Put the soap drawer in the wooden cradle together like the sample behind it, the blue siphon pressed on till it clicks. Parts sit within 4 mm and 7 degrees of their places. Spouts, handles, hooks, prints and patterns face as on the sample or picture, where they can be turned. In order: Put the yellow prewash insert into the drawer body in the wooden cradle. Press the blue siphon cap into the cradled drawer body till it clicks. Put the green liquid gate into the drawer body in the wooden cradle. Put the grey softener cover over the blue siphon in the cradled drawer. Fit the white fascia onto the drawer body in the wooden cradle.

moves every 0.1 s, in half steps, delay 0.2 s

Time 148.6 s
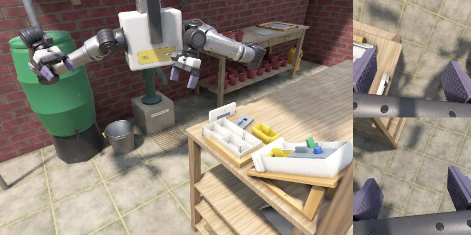C532 R376583470555576467453496412094e319604535 L497599469469592477433495574094e580587512

L511504497500494500460
L526508491498488499460
L546512485496480499460
L562518481494474500500
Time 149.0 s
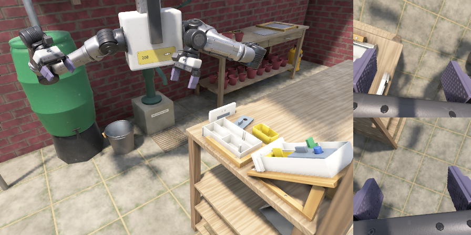C532 R376583470555576467453496412094e319604535 L499600469469592477431495572094e581588513

L577522475494466500460
L583524473494462500460
L586524472494462500460
L588524472494462500462
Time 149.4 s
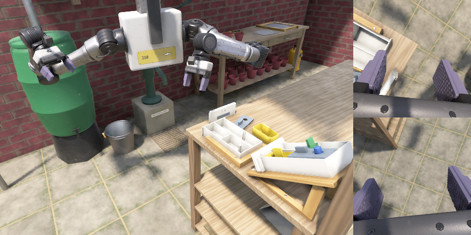C532 R376583470556576467453496412094e319604535 L512604465475591467418498557064e587589520

L588524472492462500500
L588526472492462498500
L588526472494462498500
L587524474494462500500
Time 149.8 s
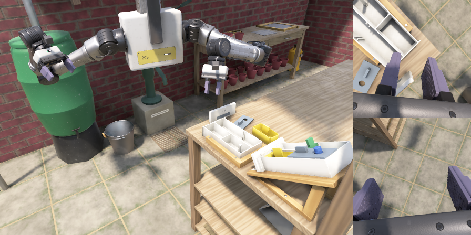C532 R376583470556576467453496412094e319604535 L532609458487589456405501530024e595592532

L587524474492462500500
L587526474492460498500
L587524474492460500500
L587524474494462500500
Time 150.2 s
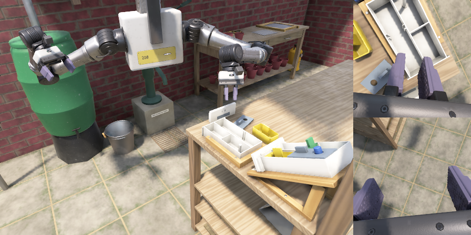C532 R376583470556576467453496412094e319604535 L548614454498587451400502506022e598594538

L587524474494462500500
L587524474494462498500
L587530476492462498500
L582538477492464500500
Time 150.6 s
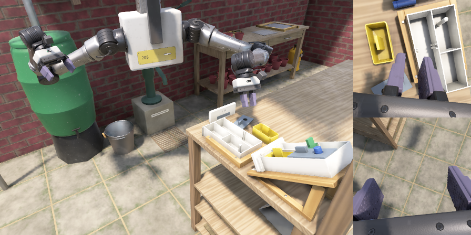C532 R376583470555576467453496412094e319604535 L569620448514585449403501475022e600596542

L570550482494468500500e498512506
L555558485496474499500
L533554489496484499500
L514546496
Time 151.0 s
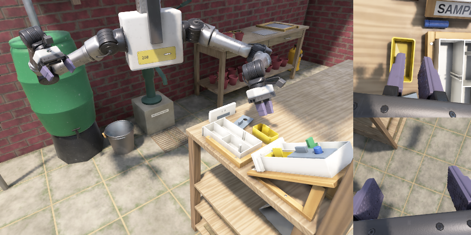C532 R376583470555576467453496412094e319604535 L582628444525583450410500456022e599598544

L504526499500498500500
hold
hold
hold
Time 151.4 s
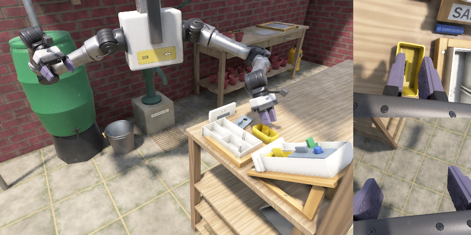C532 R376583470555576467453496412094e319604535 L586635443528582450413500451022e598601544

L499512502
L499522502
L500530500
L501528498
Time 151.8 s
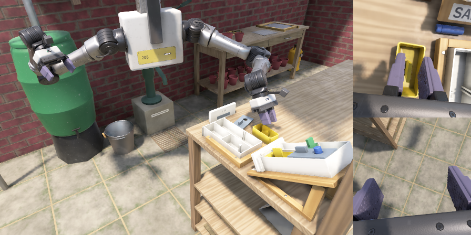C532 R376583470555576467453496412094e319604535 L586638443528582450413500451022e598602544

L500528500
L499524502
L500514500
hold
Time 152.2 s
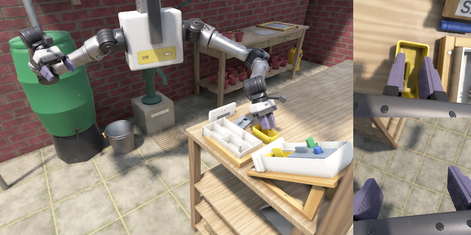C532 R376583470555576467453496412094e319604535 L586643443528582450413500451022e597605544

L500500500
L500500500500502500478
hold
L500500500500500500500
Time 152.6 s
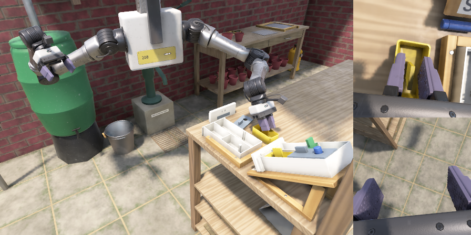C532 R376583470555576467453496412094e319604535 L586644443528582450413500451022e597605544

hold
hold
hold
hold
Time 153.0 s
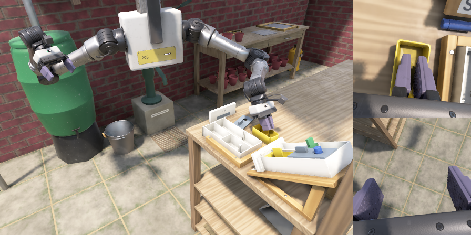C532 R376583470555576467453496412094e319604535 L586644443528582450413500451006e597605544

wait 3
L498480499
L494458500
L479434500
L460426500500498500500
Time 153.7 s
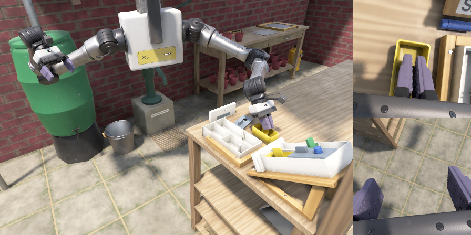C532 R376583470555576467453496412094e319604535 L585640443528582450413500452005e598604544

L433436501
L410458502500496500500
L394478504500496500500
L388488504500496500500e466508448
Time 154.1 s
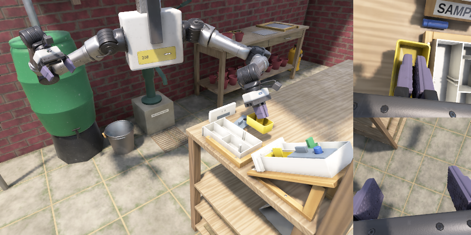C532 R376583470556576467453496412094e319604535 L575628443528582450413500451005e597601541

L389494502500496500500e461510444
L391494500500496500500e455512442
L395500502500496500500
L405506503500496500500e455504449
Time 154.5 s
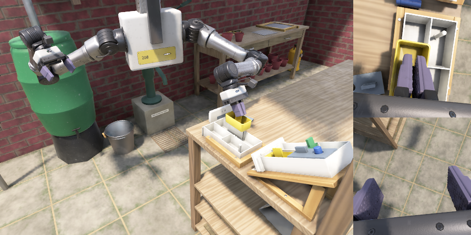C532 R376583470555576467453496412094e319604535 L553626444530582451415500448005e591602531

L432518502e471492464
L462522501e485494481
L485518502
hold
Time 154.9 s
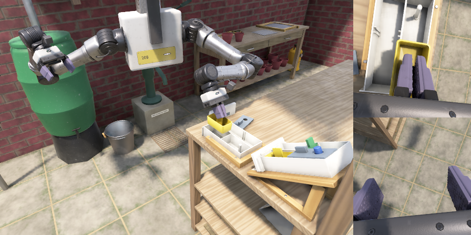C532 R376583470555576467453496412094e319604535 L535628444531582451416500446005e582603520

L500500500
hold
hold
hold
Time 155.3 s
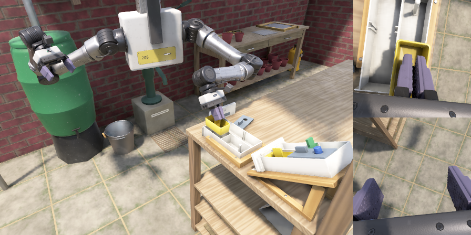C532 R376583470555576467453496412094e319604535 L535629444531582452416500446005e581604520

L500502500
L500504500
L500508500500498500500
L500510500
L500510500
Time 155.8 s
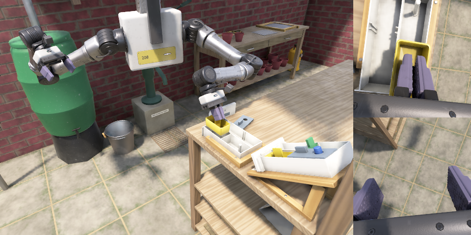C532 R376583470555576467453496412094e319604535 L535630444531582452416500446005e581604520

L500510500
L500510500
L500512500
L500512500
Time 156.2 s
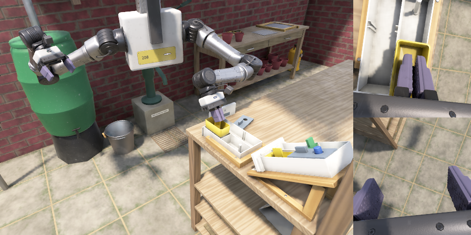C532 R376583470555576467453496412094e319604535 L535632444532582452416500445005e581605520

L500510500
L500510500
L500510500
L500512500
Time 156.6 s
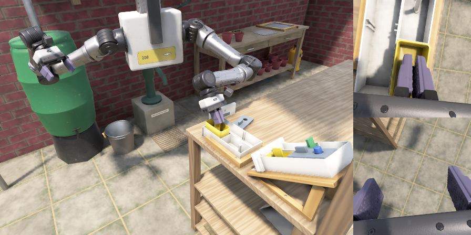C532 R376583470555576467453496412094e319604535 L535634444532582452416500445005e581606521

L500512500
L500512500
L500510500
L500510500
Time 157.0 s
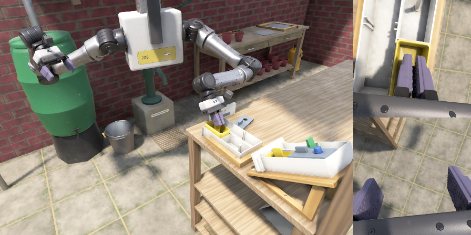C532 R376583470555576467453496412094e319604535 L535636444532582452416500445005e580607521

L500510500
L500510500
L500510500
L500512500
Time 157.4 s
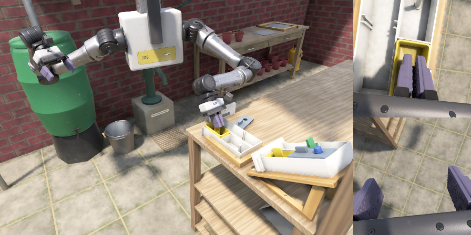C532 R376583470555576467453496412094e319604535 L535639444531582452416500445005e580608522

L500512500
L500512500
L500510500
L500508500499500502510
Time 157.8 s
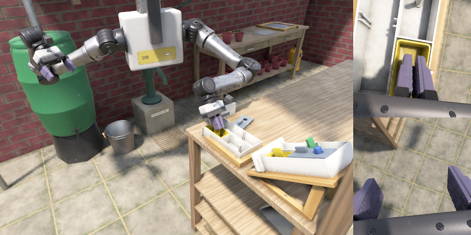C532 R376583470555576467453496412094e319604535 L535641444532582452416500445005e580610522

L500504500499500502508
hold
hold
hold
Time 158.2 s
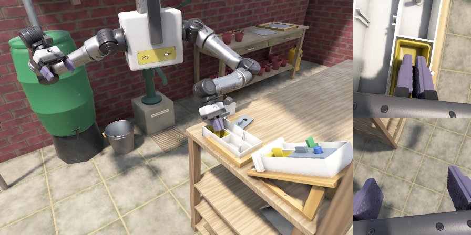C532 R376583470555576467453496412094e319604535 L535643444531582452416499445005e580610522

hold
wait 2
L500480500
L502460499
L513438491
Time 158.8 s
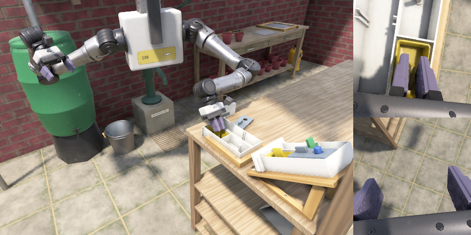C532 R376583470555576467453496412094e319604535 L535643444531582452416499445013e580610522

L531436482502500501540
L556452467504500501540
L578482455504500501540
L592502446504500501540
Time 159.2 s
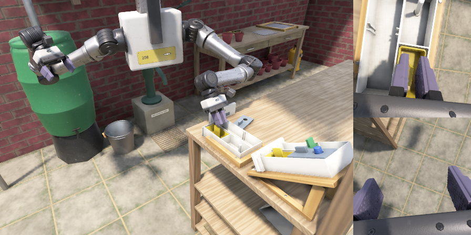C532 R376583470555576467453496412094e319604535 L538632443531582452416499445013e582605521

L594512445504500501540
L592514444503500503540
L590516446501500502540
L580522449502500501532
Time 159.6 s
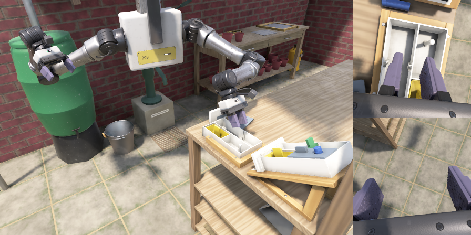C532 R376583470555576467453496412094e319604535 L555631433530584455416500445033e585601522

L568532454
L552540459
L540544466500500500500
L525544474
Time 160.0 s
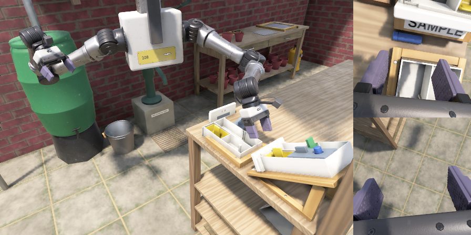C532 R376583470555576467453496412094e319604535 L572635422529585456416500445069e583600520

L514538481
L505524489
hold
hold
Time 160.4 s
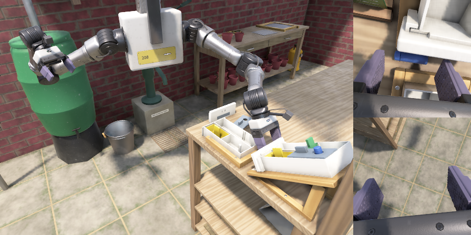C532 R376583470555576467453496412094e319604535 L578644416529585456416500445074e579602517

hold
L500502500
L501508498
L501510496
L501510496
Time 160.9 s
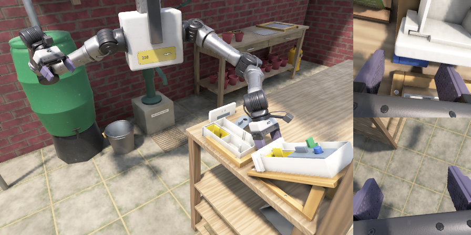C532 R376583470555576467453496412094e319604535 L578645416529585456416500445074e579602516

L501510496
L503512497
L501512496
L501510496
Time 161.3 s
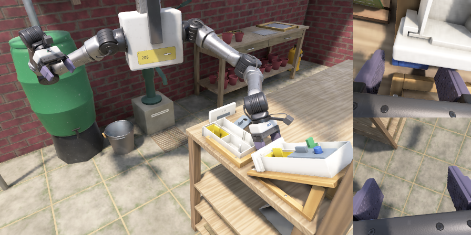C532 R376583470555576467453496412094e319604535 L579647415529585456416500445074e578603516

L501510496
L502510499
L502512499
L503512497
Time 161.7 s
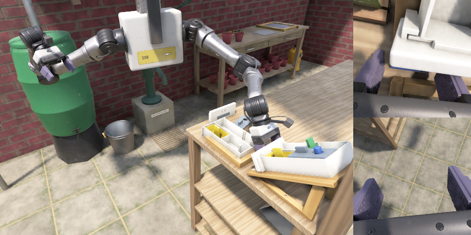C532 R376583470555576467453496412094e319604535 L579649414529585456416500445074e577604515

L501512496
L501510496
L501508498
hold
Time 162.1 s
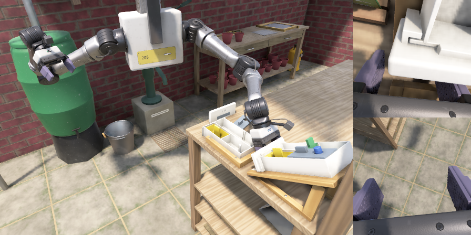C532 R376583470555576467453496412094e319604535 L579652414529585456416500445074e575604515

L500502500
L500500500500500500460
L500500500500500500460
L500500500500500500460
hold
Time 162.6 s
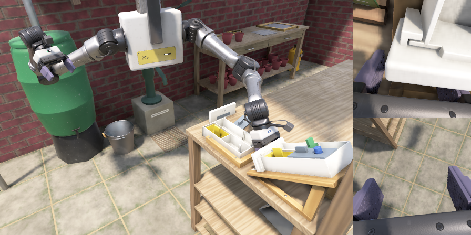C532 R376583470555576467453496412094e319604535 L580653413529585456416500445074e575605515

L500500500500500500460
L500500500500500500490
L500500500500500500490
L500500500500500500490
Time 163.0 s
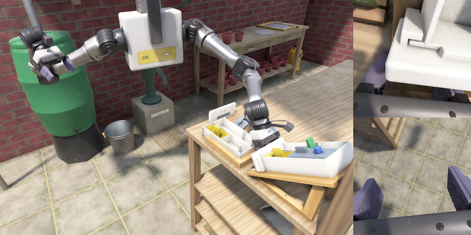C532 R376583470555576467453496412094e319604535 L580653413529585456416500445061e575605515

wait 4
L499488504
L500476508
L512472516500498500500
L528480525502496501500
L544490534502494501500
L553496539500492500500
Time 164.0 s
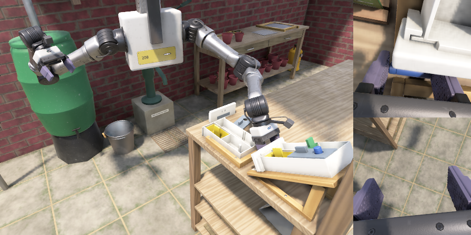C532 R376583470555576467453496412094e319604535 L581648416529585457417500444061e579603517

L553500545500486500500
L548502548500480500500
L538506547500474500500
L527508542500474500500
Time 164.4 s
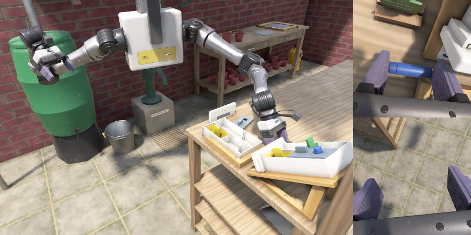C532 R376583470556576467453496412094e319604535 L590648423532585459420500440061e585603523

L516516530500480500500
L508522515500490500500
L503518505500496500500
hold
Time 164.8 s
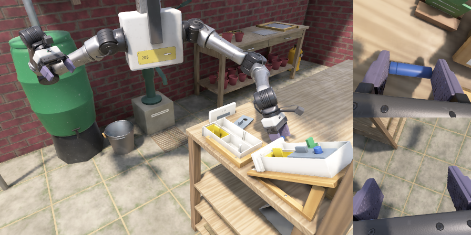C532 R376583470556576467453496412094e319604535 L596649432538585464431500427061e588604529

hold
L502500501
hold
hold
hold
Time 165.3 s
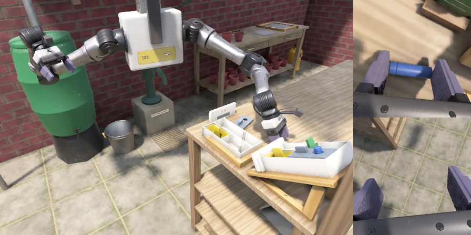C532 R376583470555576467453496412094e319604535 L596652432539585465433500426061e588605529

hold
hold
L502504501
L502508501500500500511
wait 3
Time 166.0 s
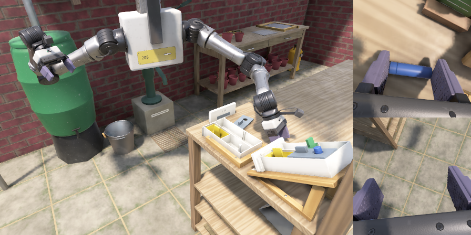C532 R376583470555576467453496412094e319604535 L597653432539585465433500426061e588606529

hold
hold
L500498500
L500482500e506486500
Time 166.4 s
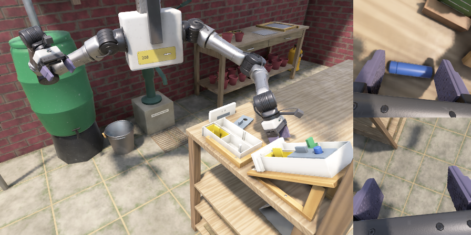C532 R376583470555576467453496412094e319604535 L597653432539585465433500426072e588606529

L500464500501496504500
L499464502500488513500
L499480502499480523462
L499494504498474529500
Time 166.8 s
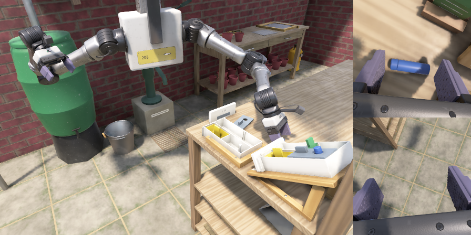C532 R376583470556576467453496412094e319604535 L597647432537587466435498424072e589603529

L499502504498472529500
L500504506500472529500
L501502504500472529500
L501500504500472529500
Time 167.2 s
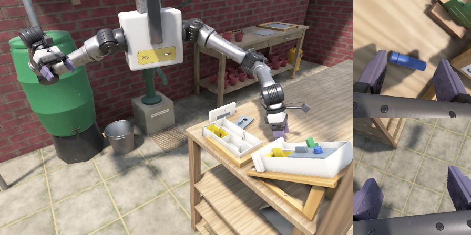C532 R376583470555576467453496412094e319604535 L597647433524593471453485413059e589603528

L499502504500472529500
L499502504500474529500
L499502504498474529500
L499502504498472529500
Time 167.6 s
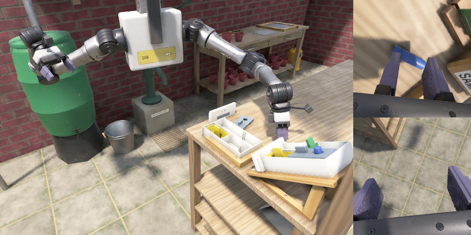C532 R376583470555576467453496412094e319604535 L597647434512596474472478406034e588604528

L499502504500472529500
L499502502499472531500
L499500502500472529500
L499500502500472529500
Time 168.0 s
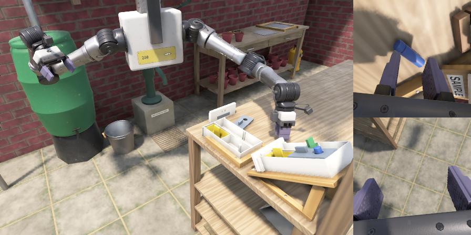C532 R376583470555576467453496412094e319604535 L596648435495596473499473404034e587605528

L499500502498474529500
L501502502498472529500
L501500502500472529500
L501498502500472529500
